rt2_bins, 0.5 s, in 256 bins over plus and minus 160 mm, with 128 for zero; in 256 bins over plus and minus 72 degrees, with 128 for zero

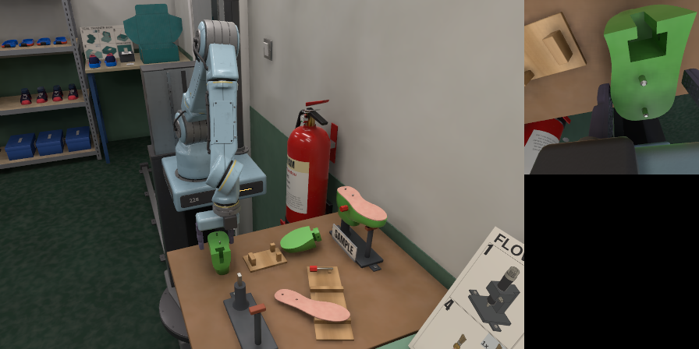R 495 -19 70, 1 0 -100, -7 -100 0, 67. Camera 1311 -233 698, -83 31 -46, 36 93 -1

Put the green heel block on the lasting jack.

0 128 128 128 128 128 128 203
